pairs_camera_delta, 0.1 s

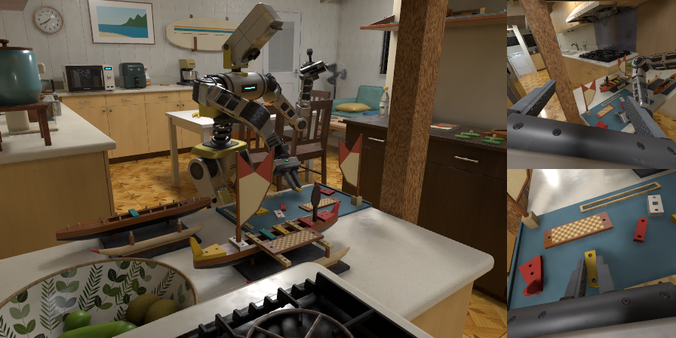R 166 65 1423, 38 79 -48, -88 14 -46, 17. L 282 -435 1645, 0 36 -93, -92 36 14, 110. Base. Camera 1276, 0 -96 -29

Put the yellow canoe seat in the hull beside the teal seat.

R: position x=+7 y=-41 z=-13 rotation rx=-0.1 ry=+0.1 rz=+0.0 grip=-17 | L: position x=+0 y=+0 z=+0 | base forward=+0 left=+0 turn_left=+0.0
